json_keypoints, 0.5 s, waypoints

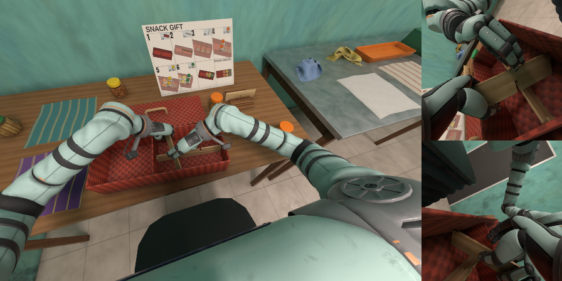R 359 5 100, 18 44 -88, -37 86 36, 26, tips 13 20 105, 18 59 105, 3 59 105. L 438 37 91, 22 7 -97, -14 99 4, 0, tips 13 -34 104, 17 -43 105, 4 -42 105. Base. Head -17 52. Camera 134 -22 543, 48 -18 -86, -29 -96 4
{"right": {"points": [337.4, -47.8, 205.6, 367.3, -14.6, 91.8, 350.1, 25.0, 108.3], "thumb": [12.6, 19.9, 104.7], "index": [17.7, 58.8, 105.5], "middle": [3.5, 58.7, 105.2]}, "left": {"points": [411.2, 28.7, 208.0, 436.2, 46.9, 91.6, 438.9, 27.1, 90.8], "thumb": [12.8, -34.2, 103.5], "index": [17.3, -43.2, 104.6], "middle": [3.7, -42.3, 104.6]}, "base": [0.0, 0.0, 0.000], "head": [-0.300, 0.902]}

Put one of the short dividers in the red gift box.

{"right": {"points": [324.5, -34.0, 204.2, 369.3, -10.8, 92.9, 354.1, 31.4, 105.3], "thumb": [12.9, 20.1, 104.9], "index": [17.6, 59.0, 105.5], "middle": [3.5, 58.0, 104.6]}, "left": {"points": [411.1, 28.5, 208.1, 436.1, 46.7, 91.7, 438.9, 26.9, 90.9], "thumb": [13.5, -36.2, 102.9], "index": [17.5, -41.4, 104.0], "middle": [3.7, -42.0, 104.5]}, "base": [0.0, -0.1, 0.000]}
